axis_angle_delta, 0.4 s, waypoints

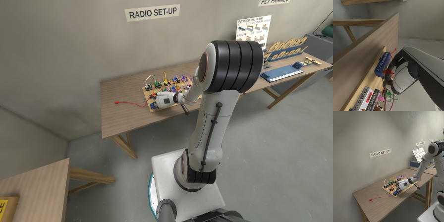R 586 37 54, 79 3 -61, -7 100 -4, 1, tips 25 51 154, 26 82 156, 9 64 89, -15 61 80, -32 59 73. Base. Camera 11 138 715, 57 -14 -81, -25 -97 0

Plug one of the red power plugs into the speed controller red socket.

position: -0.1 -0.1 0.1; rotation: -0.78 -0.46 -0.43 0.4; gripper: 0.0; thumb: 0.3 2.1 -1.0; index: 0.5 -2.2 -1.4; middle: 0.0 0.0 0.0; ring: 0.0 -0.1 0.0; little: 0.1 0.0 0.1
base: 0.0 0.0 0.0
